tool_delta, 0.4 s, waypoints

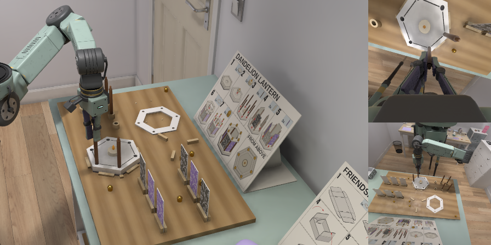R -220 896 1179, 0 100 0, 62 0 -78, 9. Base. Camera 1054, 3 58 81, 100 -5 0

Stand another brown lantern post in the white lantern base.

R500500515500500500497
